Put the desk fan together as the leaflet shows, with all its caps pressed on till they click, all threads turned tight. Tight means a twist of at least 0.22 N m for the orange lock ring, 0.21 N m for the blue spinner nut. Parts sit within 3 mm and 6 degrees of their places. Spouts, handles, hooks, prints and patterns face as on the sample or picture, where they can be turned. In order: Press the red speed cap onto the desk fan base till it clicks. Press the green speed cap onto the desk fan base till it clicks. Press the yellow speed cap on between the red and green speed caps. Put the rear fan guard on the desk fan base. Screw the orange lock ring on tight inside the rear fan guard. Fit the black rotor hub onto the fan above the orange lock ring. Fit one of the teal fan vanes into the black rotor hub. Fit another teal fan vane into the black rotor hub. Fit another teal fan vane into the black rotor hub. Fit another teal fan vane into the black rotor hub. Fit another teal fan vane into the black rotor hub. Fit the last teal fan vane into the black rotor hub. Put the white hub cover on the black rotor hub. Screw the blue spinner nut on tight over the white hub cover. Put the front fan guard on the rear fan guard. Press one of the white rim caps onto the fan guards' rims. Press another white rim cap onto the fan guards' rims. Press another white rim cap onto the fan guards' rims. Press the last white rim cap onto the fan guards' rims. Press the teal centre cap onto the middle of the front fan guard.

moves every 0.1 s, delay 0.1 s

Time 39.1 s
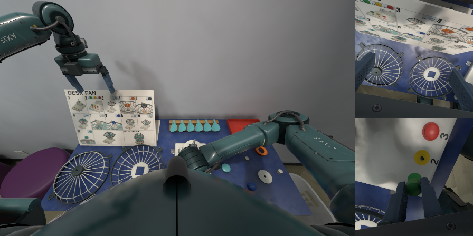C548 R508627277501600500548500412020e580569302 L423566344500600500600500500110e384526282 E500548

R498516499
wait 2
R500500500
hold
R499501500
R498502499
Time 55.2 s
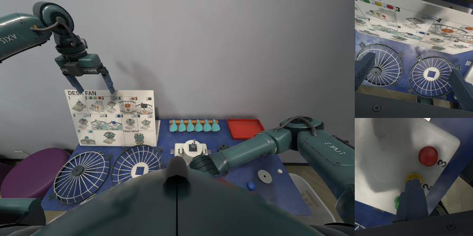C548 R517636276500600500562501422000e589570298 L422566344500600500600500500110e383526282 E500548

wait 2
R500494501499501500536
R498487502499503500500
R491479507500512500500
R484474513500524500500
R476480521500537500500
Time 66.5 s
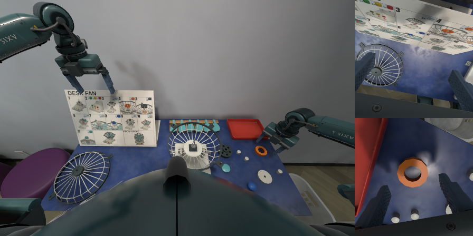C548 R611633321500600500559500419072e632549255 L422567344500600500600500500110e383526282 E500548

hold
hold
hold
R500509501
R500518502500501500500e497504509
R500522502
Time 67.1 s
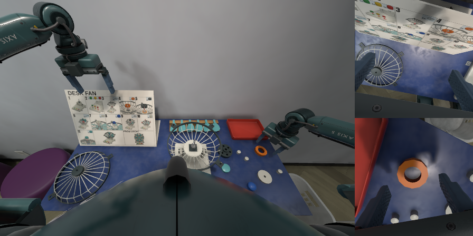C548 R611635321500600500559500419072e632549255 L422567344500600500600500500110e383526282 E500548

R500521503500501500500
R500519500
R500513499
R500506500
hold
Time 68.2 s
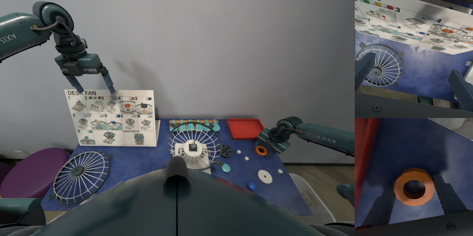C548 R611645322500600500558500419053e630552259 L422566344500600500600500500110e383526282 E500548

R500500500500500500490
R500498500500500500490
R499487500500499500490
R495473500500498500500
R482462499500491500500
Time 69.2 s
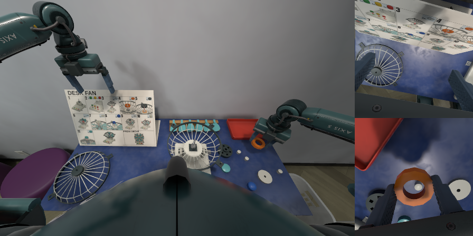C548 R592621320500600501582500443051e631547258 L422566344500600500600500500110e383526282 E500548

R445470495500471500500e489497528
R444471495500470501500e485499532
R444473495499470501500e480500537
R443475496499470500500
R442477496500469500500
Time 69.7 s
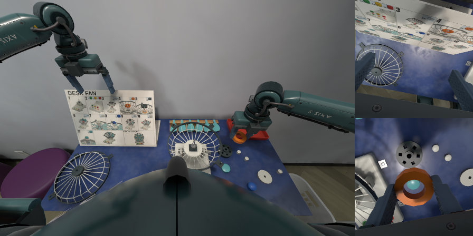C548 R562604317500600500600500496051e624547274 L422567344500600500600500500110e383526282 E500548

R441479495500469501500
R441482495500469501500
R442487496500470500500
R450497496500474500500
R461508496500479501500
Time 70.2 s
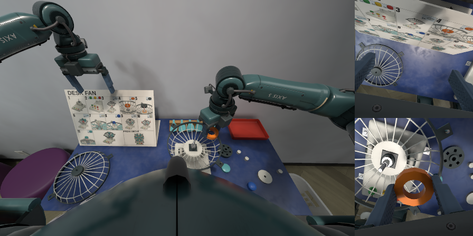C548 R529593315501600500585499553051e602546298 L422566344500600500600500500110e383526282 E500548

R478519498500488501500
R491527499500495500500
R498530500
R500529500
R501524500
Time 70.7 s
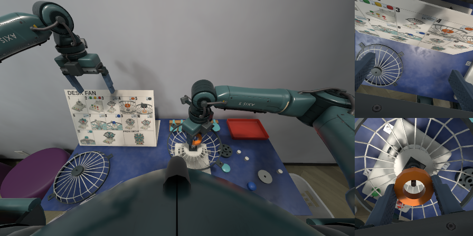C548 R518604314501600500572500570051e592551303 L422566344500600500600500500110e383526282 E500548

R500518500
R500510500
hold
hold
hold
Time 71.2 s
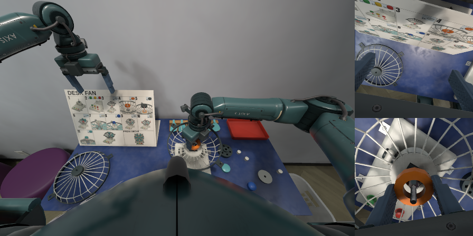C548 R518612314500600500572499569051e592555302 L422566344500600500600500500110e383526282 E500548

R500500500
R500502500500500501500
R500504500
R500505500
R500505500
R500505500
R500505500
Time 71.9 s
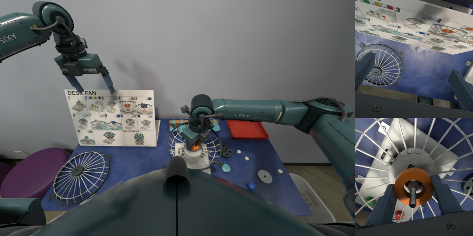C548 R518614314500600500572500569051e592556301 L422566344500600500600500500110e383526282 E500548

R500505500
R500506500
R500506500
R500505500
hold
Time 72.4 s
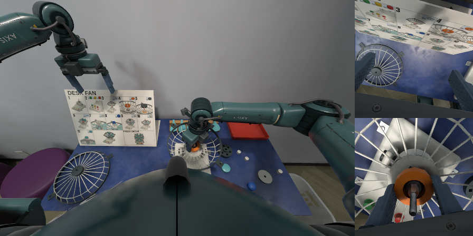C548 R518617314500600500572500570051e592558301 L422566344500600500600500500110e383526282 E500548

hold
R500500500
hold
hold
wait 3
R501500501500523500500
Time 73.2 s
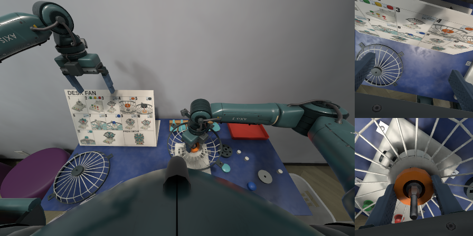C548 R518618313500600500572500570051e592558301 L422566344500600500600500500110e383526282 E500548

R501500501500547500500
R501500501500555500500
R501500501500555500500
R501500501500555499500
R500500501500555499500
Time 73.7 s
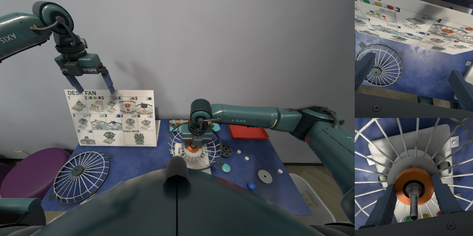C548 R518618314500600500599500489051e592562299 L422566344500600500600500500110e383526282 E500548

R500500501500555499500
R500500501500556499500
R500500501500556499500
R500500501500555499500
R500500501500555499500
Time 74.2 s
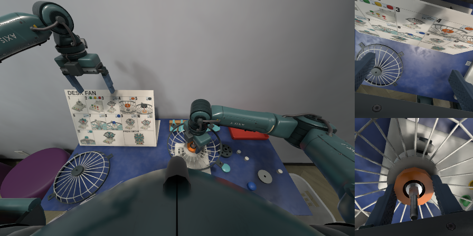C548 R518618314500600500540500408051e591568297 L422566344500600500600500500110e383526282 E500548

R500500501499555500500e495515494
R500500501499555500500
R500500502499555500500e497507497
R500500502499555500500e498501500
R500500502499556500500
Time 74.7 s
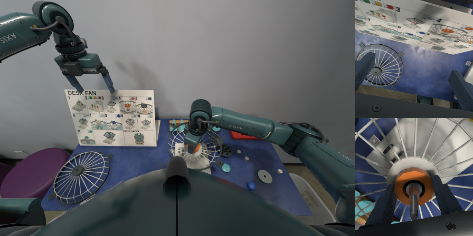C548 R518618313500600500440500420051e590575294 L422566344500600500600500500110e383526282 E500548

R500500502499556500500e499501500
R500499502499555500500e500498501
R500499502500555500500e501497501
R500499502500556500500
R500499502500556500500e501499500
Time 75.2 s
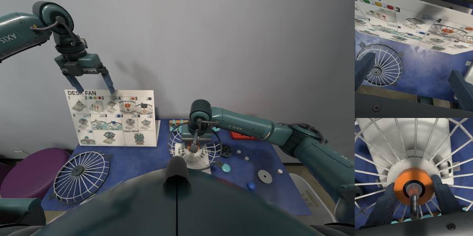C548 R518619313500600500401500512051e590575294 L423566344500600500600500500110e383526282 E500548

R500499502500555500500
R500499502500555500500e501499501
R501499502500552500500e501498501
R501499502500532500500
R501499502500511500500
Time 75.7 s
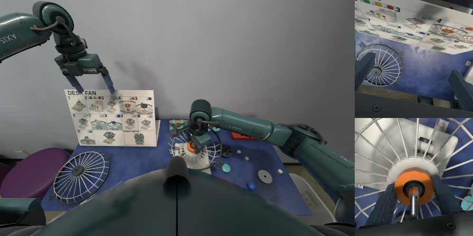C548 R518619313500600500456500590051e590576294 L422566344500600500600500500110e384526282 E500548

hold
hold
R500500500
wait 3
R500500501500500500512
R501500501
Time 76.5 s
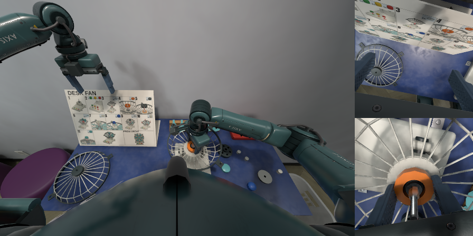C548 R518619313500600500460500591051e590576293 L422566344500600500600500500110e383526282 E500548

R501499501
hold
R500500500500490500500
R500500500500468500500
R500500500500451500500
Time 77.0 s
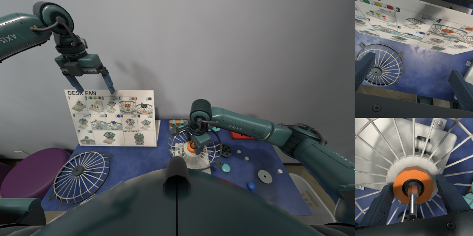C548 R518618313500600500448500585063e590576294 L422566344500600500600500500110e383526282 E500548

R500500500500444500500
R500500500500443500500
R500500500499443501500
R500500500499443500500
R500500500500443500500
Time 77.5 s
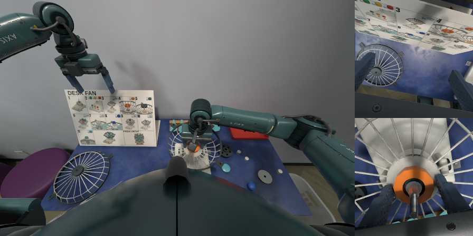C548 R518618314500600499400500496063e591569297 L422566344500600500600500500110e383526282 E500548

R500500500500443501500
R500500500500443501500
R501500500500443500500
R501500500500443500500
R500500500500443500500
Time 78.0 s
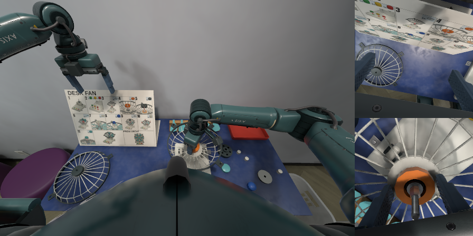C548 R518618314501600500457500410063e592563299 L422566344500600500600500500110e383526282 E500548

R500500500500443500500
R500500500500443501500
R500500500500443501500
R500500500500443500500
R500500500500443500500
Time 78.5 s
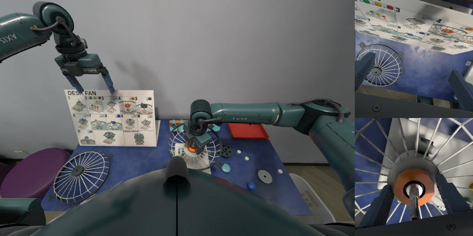C548 R518619314500600501560500420063e592557301 L422566344500600500600500500110e383526282 E500548

R499500500500443500500
R500500500500443500500
R500499500499443500500
R500499500499443500500
R500500500500443500500e499488503
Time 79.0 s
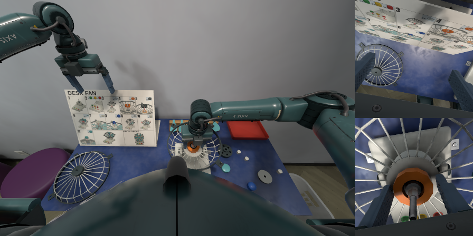C548 R518618314500600500599500517063e592552303 L422566344500600500600500500110e383526282 E500548

R500500500500443500500
R500500500500452500500
R500500500500474501500
hold
hold
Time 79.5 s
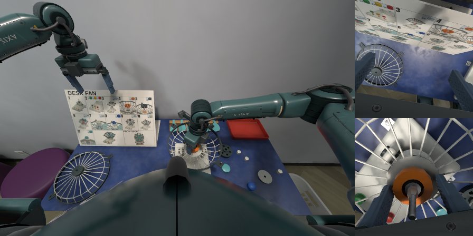C548 R518619314499600500559500581063e591548304 L422567344500600500600500500110e383526282 E500548

hold
R500500500500500500460
R500500500500500500460
R500500500500500500460
R501500501500500499460
R501500501500500499490
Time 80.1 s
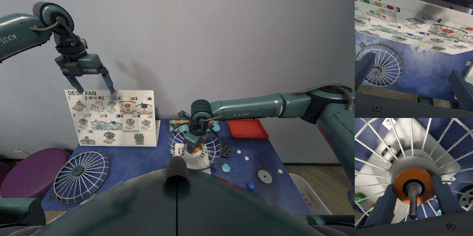C548 R518618313499600500558500581052e592548304 L422567344500600500600500500110e383526282 E500548

R501500501500500500490
R501500501500509500490
R501500501500532499500
R501501501500550499500
R501501501500556499500
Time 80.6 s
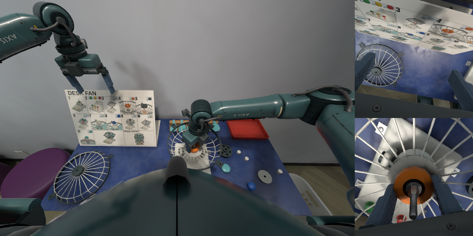C548 R518619313499600500581500559051e592549303 L422567344500600500600500500110e383526282 E500548

R501500501500557499500
R501500501500557499500
R501500501500558499500
R501500501499558499500
R501500501499558499500
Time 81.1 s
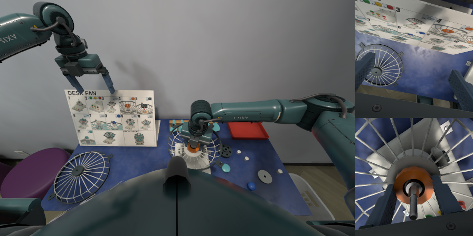C548 R518619313499600501590501457051e592554302 L422567344500600500600500500110e383526282 E500548

R501500501499557499500
R501500501499557499500
R501500501499558499500
R501500501499557499500e499508498
R501500501499557500500
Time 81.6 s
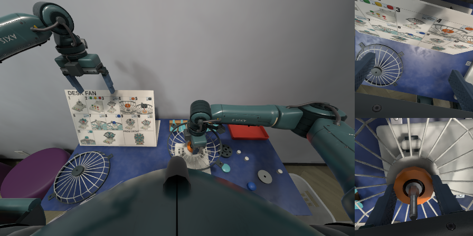C548 R518619313500600501504501400051e592560300 L422567344500600500600500500110e383526282 E500548

R501500501499558500500
R501500501499558500500
R501500501499557500500
R501500501499557500500
R501500501499558501500
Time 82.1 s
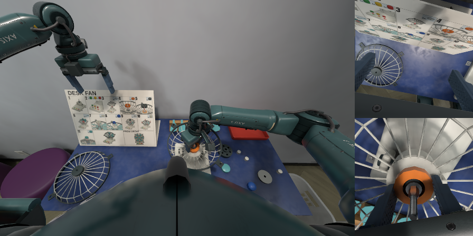C548 R518619313501600500414501450051e592565299 L422567344500600500600500500110e383526282 E500548

R500500501499558501500
R500500501499557501500e500510495
R500500501500557501500
R500500501500557501500
R500500501500557501500
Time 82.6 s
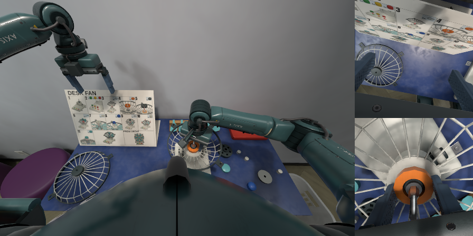C548 R518619313500600500415500553051e591571296 L422566344500600500600500500110e383526282 E500548

R500500501500548501500
R500500501500526501500
hold
hold
R500500501500500501512
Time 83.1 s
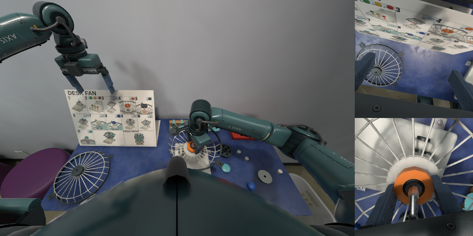C548 R518619313500600499456500590051e590576293 L422566344500600500600500500110e383526282 E500548

hold
hold
hold
R500499500500498500500
R500500500500480500500
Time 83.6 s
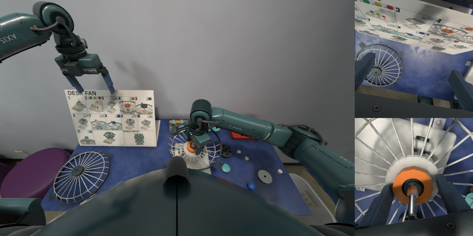C548 R518619314499600499456500590063e590576293 L422566344500600500600500500110e383526282 E500548

R500500500500457500500
R500500500500446500500
R500500500500444500500
R500500499500443500500
R500500500500443501500
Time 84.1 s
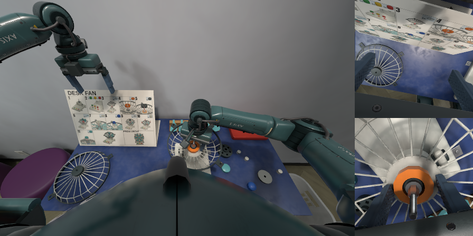C548 R518619314500600499403500525063e591571296 L422566344500600500600500500110e383526282 E500548

R500500500500443501500
R500500500500443500500
R500500500500443500500
R500500500500443500500
R500500500500443501500
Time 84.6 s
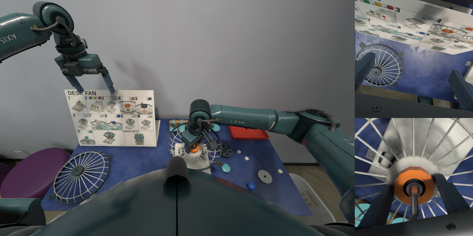C548 R518619314501600500433500426063e591565299 L422566344500600500600500500110e383526282 E500548

R500500500500443501500
R501500500500443500500
R501500500500443500500
R500500500500443500500
R500499500500443500500
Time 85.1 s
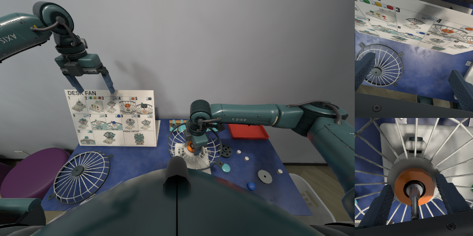C548 R518619314501600500535500406063e592559301 L422566344500600500600500500110e383526282 E500548

R499500500499443500500
R500500500499443500500e499487504
R500500500500443500500
R500500500500443501500
R500500500500443501500
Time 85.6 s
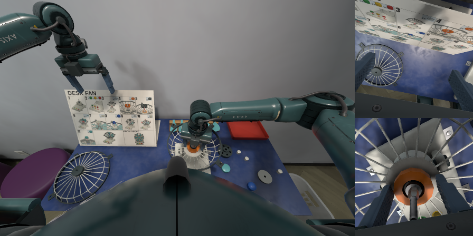C548 R518619314500600501599500488063e591553303 L422566344500600500600500500110e383526282 E500548

R500500500500443500500
R500499500500443500500
R500500500500444500500
R500500500500462500500
hold
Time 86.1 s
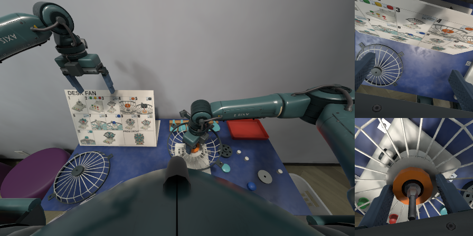C548 R518619314500600501561500580063e591548303 L422567344500600500600500500110e383526282 E500548

R500500500500498500500
hold
R500500500500500500460
R500500500500500500460
R500500500500500500460
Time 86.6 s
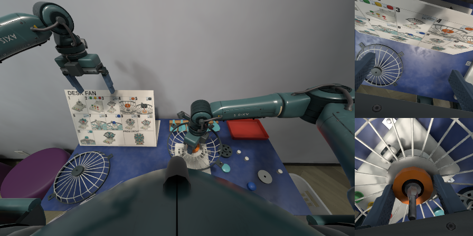C548 R518619313500600500556500583053e591548304 L422567344500600500600500500110e383526282 E500548

R501500501500500500490
R500500501500502500490
R500500501500520500490
R501500501500543500500
R501500501500555499500
